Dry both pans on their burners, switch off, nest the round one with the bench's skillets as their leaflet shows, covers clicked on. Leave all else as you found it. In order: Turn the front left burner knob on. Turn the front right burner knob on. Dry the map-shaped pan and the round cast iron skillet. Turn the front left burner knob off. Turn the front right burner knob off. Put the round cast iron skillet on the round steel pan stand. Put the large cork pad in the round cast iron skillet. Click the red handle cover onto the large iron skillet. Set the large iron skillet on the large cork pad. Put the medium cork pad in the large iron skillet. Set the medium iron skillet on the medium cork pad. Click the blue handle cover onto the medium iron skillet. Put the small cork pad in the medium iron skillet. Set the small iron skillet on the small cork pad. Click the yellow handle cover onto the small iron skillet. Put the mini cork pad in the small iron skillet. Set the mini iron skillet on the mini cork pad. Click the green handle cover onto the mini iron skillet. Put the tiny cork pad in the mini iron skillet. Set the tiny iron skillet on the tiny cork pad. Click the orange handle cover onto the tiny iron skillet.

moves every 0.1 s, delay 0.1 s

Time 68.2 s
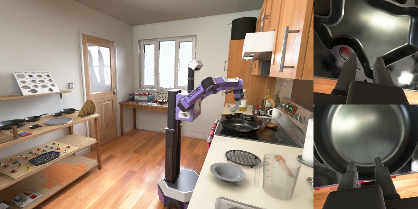C511 R673576603508600496457500410030e596521563 L715582682508600496457500410030e673549756

hold
hold
hold
hold
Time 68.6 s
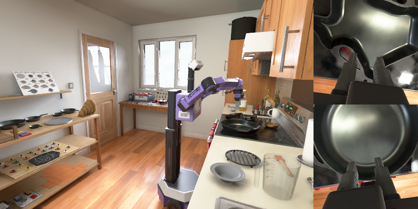C511 R673576603508600496457500410030e596521563 L715582682508600496457500410030e673549756

hold
hold
hold
hold
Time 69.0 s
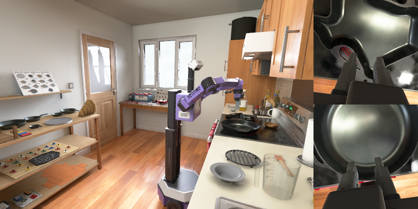C511 R673576603508600496457500410030e596521563 L715582682508600496457500410030e673549756

hold
hold
hold
hold
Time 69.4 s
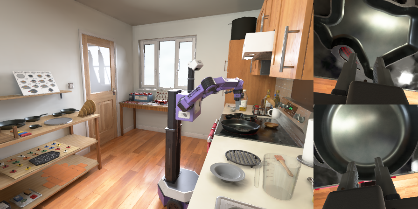C511 R673576603508600496457500410030e596521563 L715582682508600496457500410030e673549756

hold
hold
hold
hold
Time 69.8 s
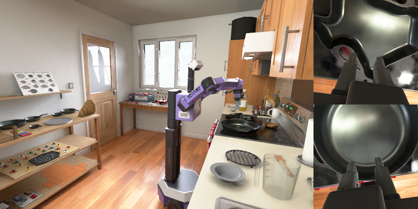C511 R673576603508600496457500410030e596521563 L715582682508600496457500410030e673549756

hold
hold
hold
hold
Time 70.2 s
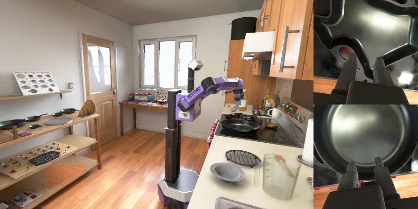C511 R673576603508600496457500410030e596521563 L715582682508600496457500410030e673549756

hold
hold
hold
hold
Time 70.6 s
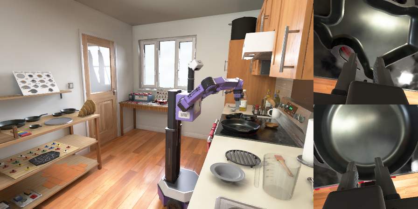C511 R673576603508600496457500410030e596521563 L715582682508600496457500410030e673549756

hold
hold
hold
hold
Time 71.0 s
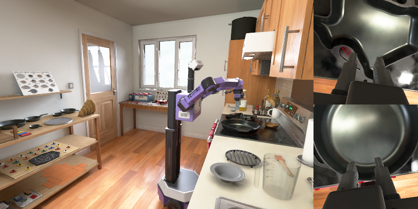C511 R673576603508600496457500410030e596521563 L715582682508600496457500410030e673549756

hold
hold
hold
hold
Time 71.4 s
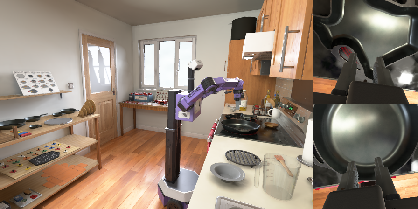C511 R673576603508600496457500410030e596521563 L715582682508600496457500410030e673549756

hold
hold
hold
hold
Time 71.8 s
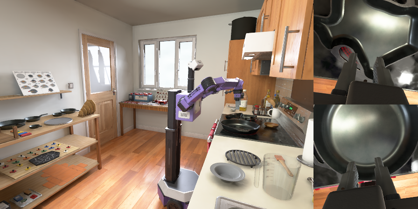C511 R673576603508600496457500410030e596521563 L715582682508600496457500410030e673549756

hold
hold
hold
hold
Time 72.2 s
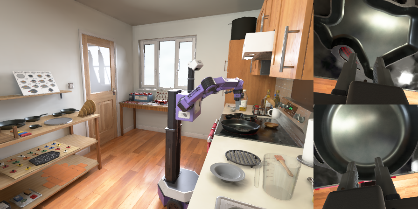C511 R673576603508600496457500410030e596521563 L715582682508600496457500410030e673549756

hold
hold
hold
hold
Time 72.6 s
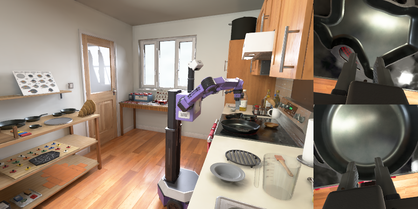C511 R673576603508600496457500410030e596521563 L715582682508600496457500410030e673549756

hold
hold
hold
hold
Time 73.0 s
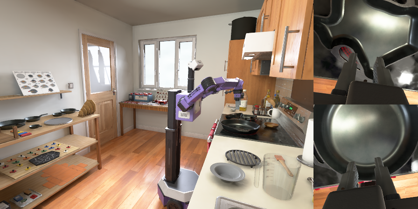C511 R673576603508600496457500410030e596521563 L715582682508600496457500410030e673549756

hold
hold
hold
hold
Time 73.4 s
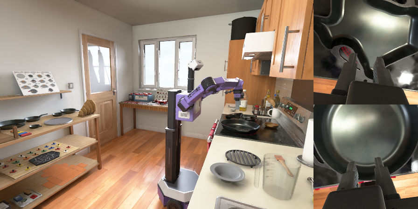C511 R673576603508600496457500410030e596521563 L715582682508600496457500410030e673549756

hold
hold
hold
hold
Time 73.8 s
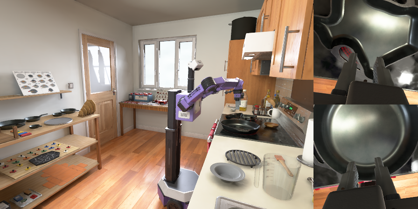C511 R673576603508600496457500410030e596521563 L715582682508600496457500410030e673549756

hold
hold
hold
hold
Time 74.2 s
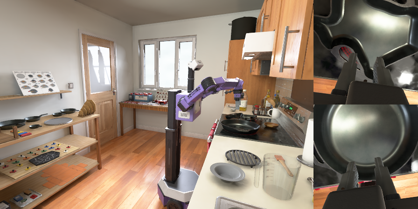C511 R673576603508600496457500410030e596521563 L715582682508600496457500410030e673549756

hold
hold
hold
hold
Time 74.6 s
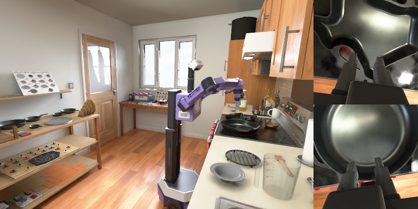C511 R673576603508600496457500410030e596521563 L715582682508600496457500410030e673549756

hold
hold
hold
hold
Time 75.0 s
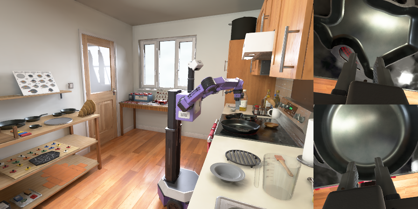C511 R673576603508600496457500410030e596521563 L715582682508600496457500410030e673549756

hold
hold
hold
hold
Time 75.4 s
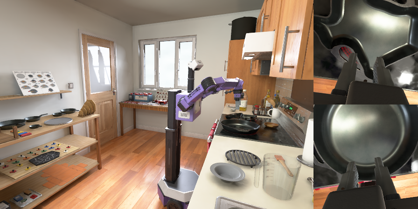C511 R673576603508600496457500410030e596521563 L715582682508600496457500410030e673549756

hold
hold
hold
hold
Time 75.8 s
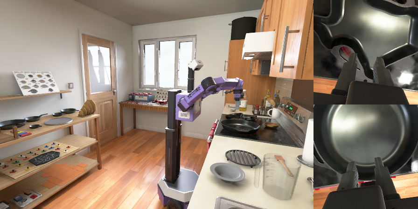C511 R673576603508600496457500410030e596521563 L715582682508600496457500410030e673549756

hold
hold
hold
hold
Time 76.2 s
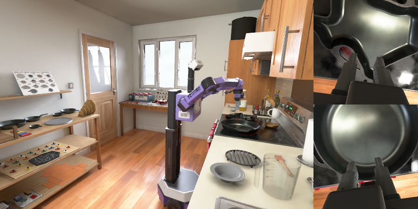C511 R673576603508600496457500410030e596521563 L715582682508600496457500410030e673549756

hold
hold
hold
hold
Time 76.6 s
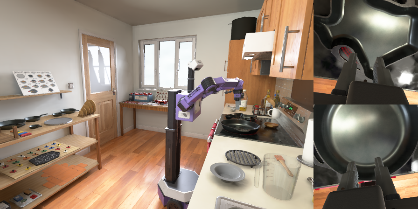C511 R673576603508600496457500410030e596521563 L715582682508600496457500410030e673549756

hold
hold
hold
hold
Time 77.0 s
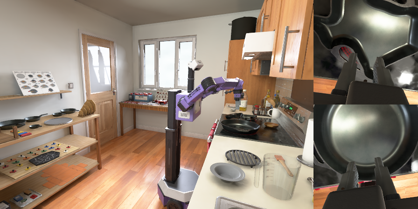C511 R673576603508600496457500410030e596521563 L715582682508600496457500410030e673549756

hold
hold
hold
hold
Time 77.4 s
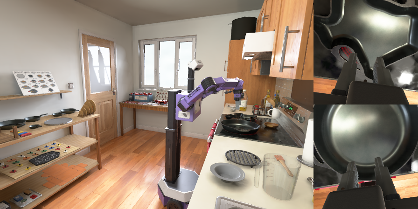C511 R673576603508600496457500410030e596521563 L715582682508600496457500410030e673549756

hold
hold
hold
hold
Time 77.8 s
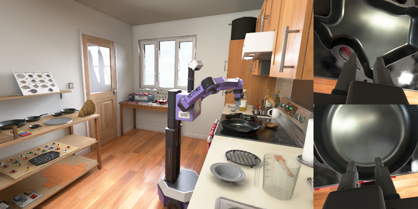C511 R673576603508600496457500410030e596521563 L715582682508600496457500410030e673549756

hold
hold
hold
hold
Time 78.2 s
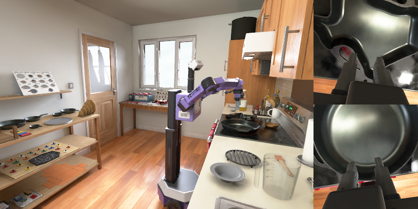C511 R673576603508600496457500410030e596521563 L715582682508600496457500410030e673549756

hold
hold
hold
hold
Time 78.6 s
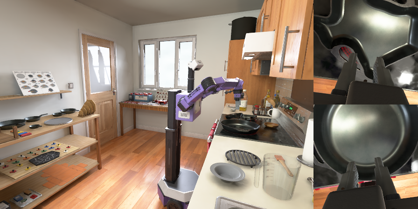C511 R673576603508600496457500410030e596521563 L715582682508600496457500410030e673549756

hold
hold
hold
hold
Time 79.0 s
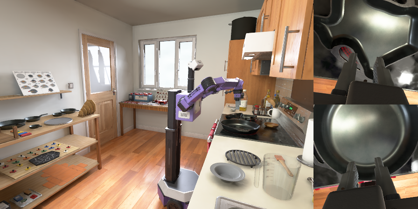C511 R673576603508600496457500410030e596521563 L715582682508600496457500410030e673549756

hold
hold
hold
hold
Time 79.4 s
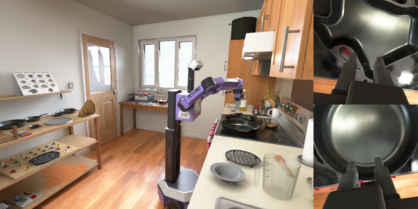C511 R673576603508600496457500410030e596521563 L715582682508600496457500410030e673549756

hold
hold
hold
hold
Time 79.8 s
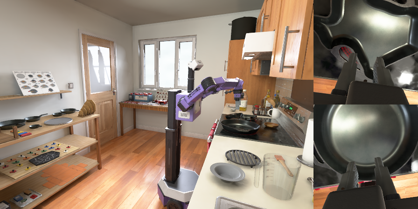C511 R673576603508600496457500410030e596521563 L715582682508600496457500410030e673549756

hold
hold
hold
hold
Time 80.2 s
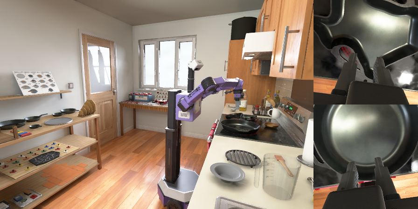C511 R673576603508600496457500410030e596521563 L715582682508600496457500410030e673549756

hold
hold
hold
hold
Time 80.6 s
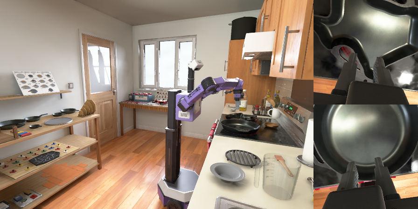C511 R673576603508600496457500410030e596521563 L715582682508600496457500410030e673549756

hold
hold
hold
hold
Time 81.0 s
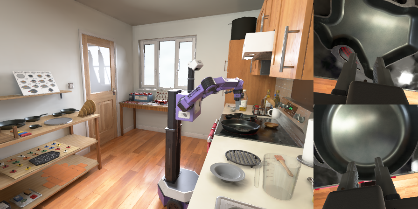C511 R673576603508600496457500410030e596521563 L715582682508600496457500410030e673549756

hold
hold
hold
hold
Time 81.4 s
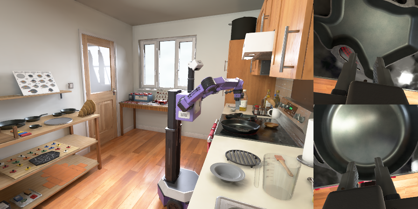C511 R673576603508600496457500410030e596521563 L715582682508600496457500410030e673549756

hold
hold
hold
hold
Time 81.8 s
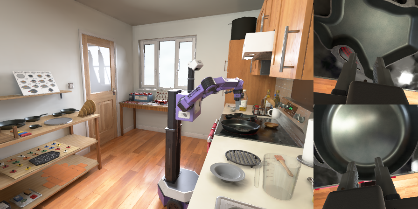C511 R673576603508600496457500410030e596521563 L715582682508600496457500410030e673549756

hold
hold
hold
hold
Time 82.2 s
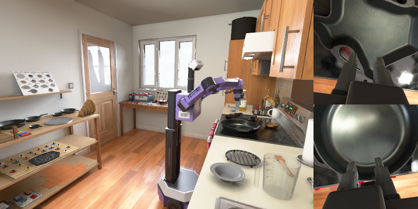C511 R673576603508600496457500410030e596521563 L715582682508600496457500410030e673549756

hold
hold
hold
hold
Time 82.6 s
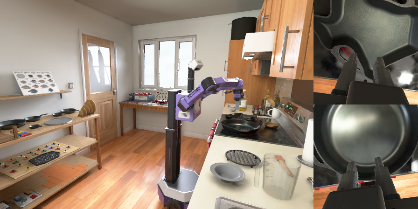C511 R673576603508600496457500410030e596521563 L715582682508600496457500410030e673549756

hold
hold
hold
hold
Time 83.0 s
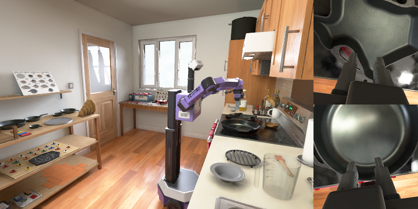C511 R673576603508600496457500410030e596521563 L715582682508600496457500410030e673549756

hold
hold
hold
hold
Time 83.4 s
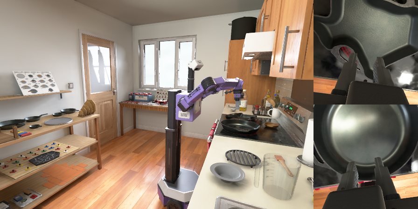C511 R673576603508600496457500410030e596521563 L715582682508600496457500410030e673549756

hold
hold
hold
hold
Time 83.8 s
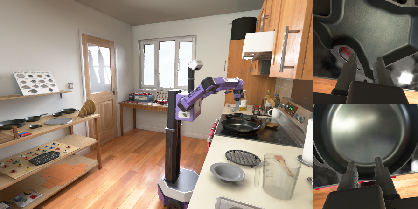C511 R673576603508600496457500410030e596521563 L715582682508600496457500410030e673549756

hold
hold
hold
hold
